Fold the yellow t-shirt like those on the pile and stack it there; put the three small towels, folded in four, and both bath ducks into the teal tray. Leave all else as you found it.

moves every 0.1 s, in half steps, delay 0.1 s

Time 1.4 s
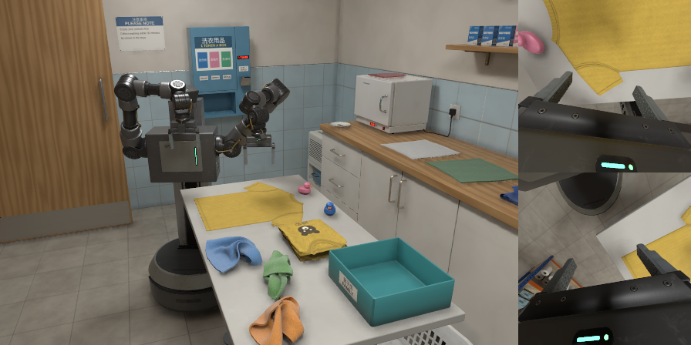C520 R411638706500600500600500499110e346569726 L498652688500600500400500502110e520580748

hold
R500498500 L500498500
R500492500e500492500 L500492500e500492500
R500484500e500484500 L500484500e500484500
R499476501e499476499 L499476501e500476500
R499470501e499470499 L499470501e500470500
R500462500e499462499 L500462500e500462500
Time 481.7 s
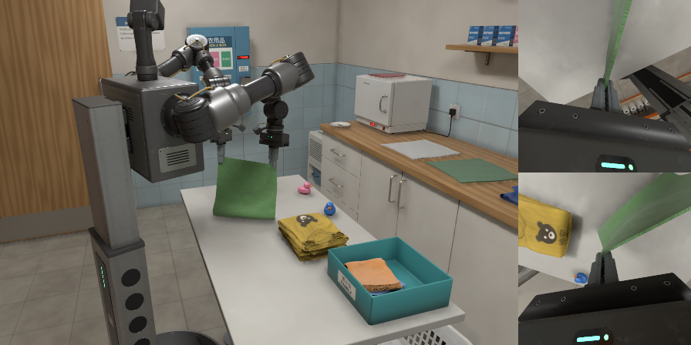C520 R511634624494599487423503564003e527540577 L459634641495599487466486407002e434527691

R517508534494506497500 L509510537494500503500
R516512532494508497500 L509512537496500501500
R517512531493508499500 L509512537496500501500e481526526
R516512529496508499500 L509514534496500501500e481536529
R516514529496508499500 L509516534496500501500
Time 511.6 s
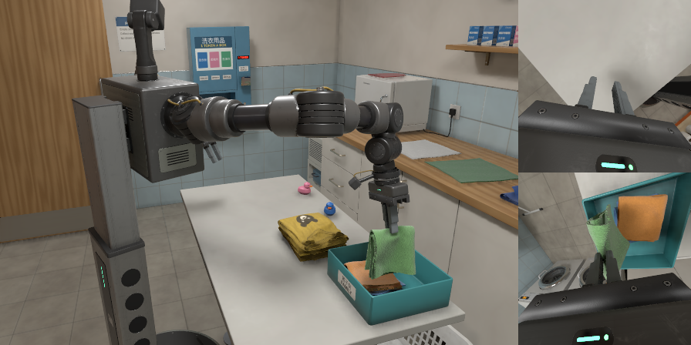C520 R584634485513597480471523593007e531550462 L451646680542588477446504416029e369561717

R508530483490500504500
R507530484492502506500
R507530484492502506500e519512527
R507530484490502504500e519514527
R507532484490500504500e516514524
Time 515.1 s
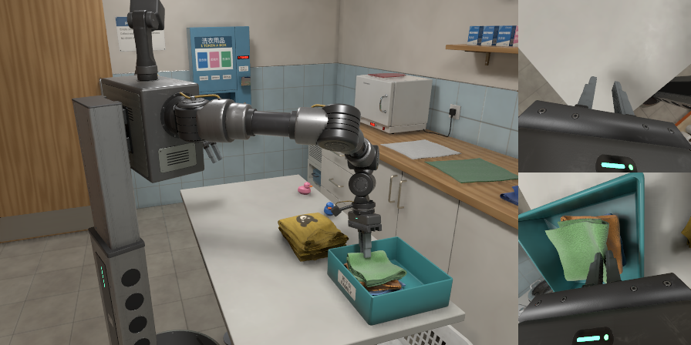C520 R576669513504596472470528591007e547565493 L451646680542588477446504416029e369562717

R497514509506500503500
R497512506e496516490
hold
R500502500503500500500
hold
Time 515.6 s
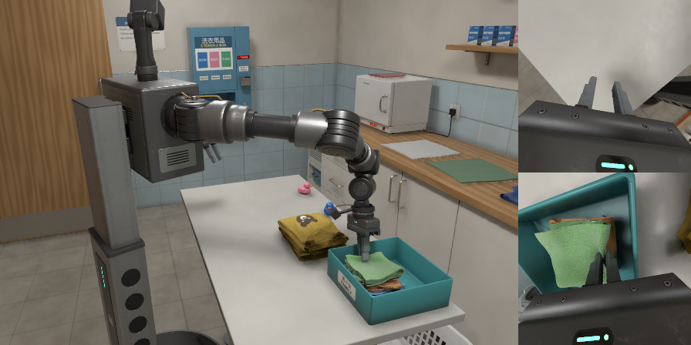C520 R576672515502597475470524592007e547568492 L451646680542588477446504416029e369562717

R500500500
hold
R500500500500500500500
R500500497499500499500
R501500496497500500500
R503498494496500499500
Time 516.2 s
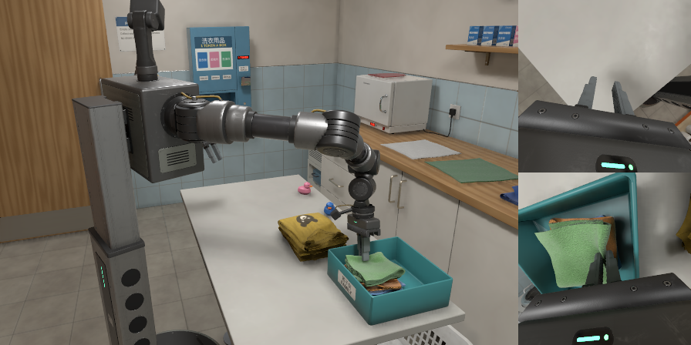C520 R576672514503597475470525592007e547568492 L451646680542588477446504416029e368562717

R503498491493500499500
R503498489491500497500
R503498489491500497500
R504496487490500496500
R505496486489500497500
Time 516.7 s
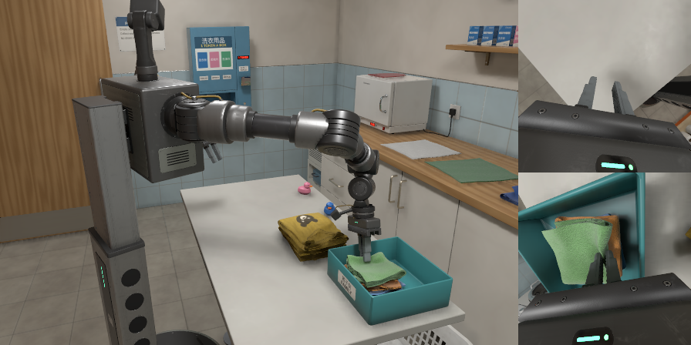C520 R576672512504595470470530591007e548568494 L451646680542588477446504416029e368562717

R504496484489500497500
R504498484489500497500
R505498483487500496500
R505498483489498495500
R505496483490498496500
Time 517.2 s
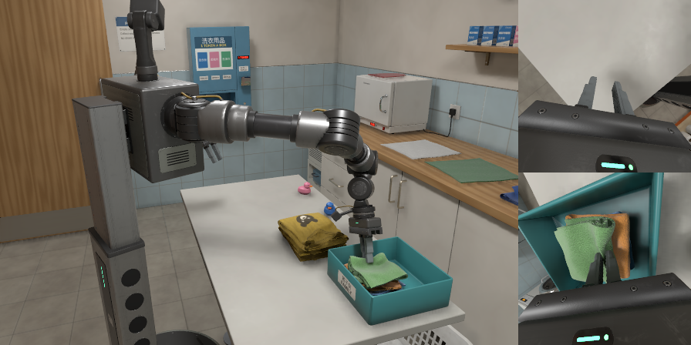C520 R578671509507592461471540587007e548569497 L451646680542588477446504416029e368562717

R504496484491500497500
R505496486491500497500
R504498487491500497500
R503500491
R501500496496500499500
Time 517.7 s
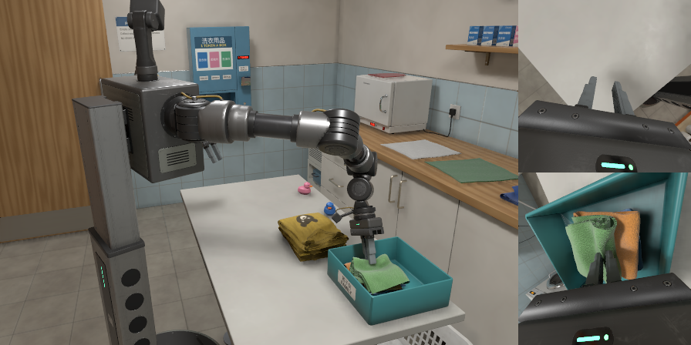C520 R579670505509589455472546584007e549569498 L451646680542588477446504416029e369562717

hold
hold
R500496497
R501494496500500500500
R503490491
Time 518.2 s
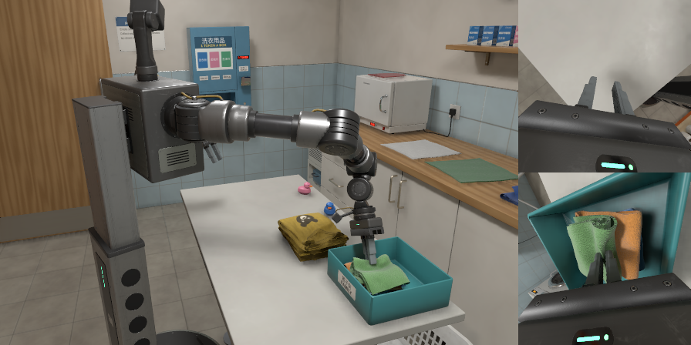C520 R579670505510588454472547584007e549569499 L451646680542588477446504416029e368562717

R503486489501500501500
R504482487
R504480484503500500500
R505478483503500500500
R507474482504500501500
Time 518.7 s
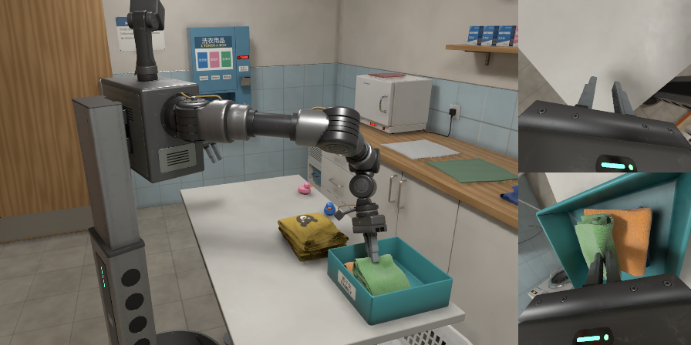C520 R580666502509589455472545585007e548567495 L451646680542588477446504416029e368562717

R507474479
R507474479503500503500
R505476477503502503500
R508476477506502503500
R508476477
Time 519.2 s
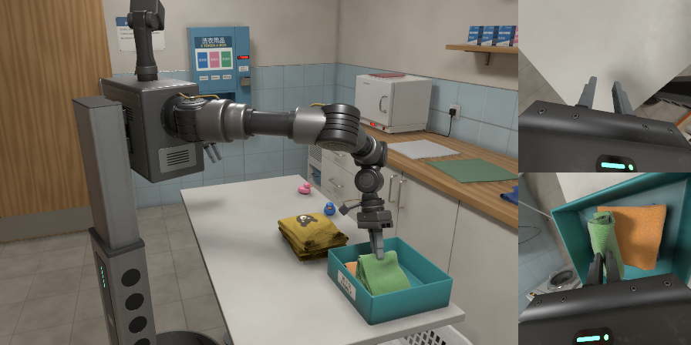C520 R581660497507590458471542586007e546564488 L451646680542588477446504416029e368562717

R510478476504500504500e493482482
R508480474503500503500
R510484473503500503500
R507488476
R507490476503500500500
